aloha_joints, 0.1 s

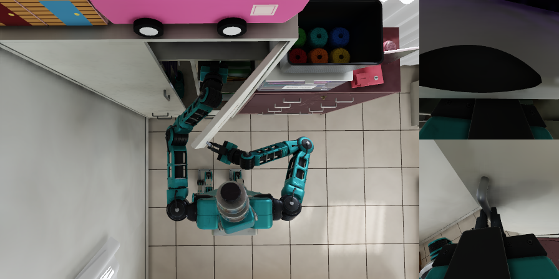R joints 60 25 -75 138 40 -69 40, 308 85 1059, 32 72 -61, 91 -40 0, 12. L joints 82 4 -32 79 17 -89 28, 659 68 1340, 90 -10 -42, -11 -99 0, 43. Torso joints 259. Camera 303 100 2290, 3 0 -100, -1 -100 0
[1.425, 0.067, -0.557, 1.387, 0.294, -1.545, 0.483, 0.45, 1.049, 0.439, -1.304, 2.403, 0.696, -1.207, 0.690, 0.13, 0.259]

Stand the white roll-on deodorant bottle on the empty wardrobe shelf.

[1.384, 0.103, -0.498, 1.525, 0.428, -1.584, 0.394, 0.41, 1.050, 0.433, -1.306, 2.401, 0.695, -1.208, 0.690, 0.00, 0.259]
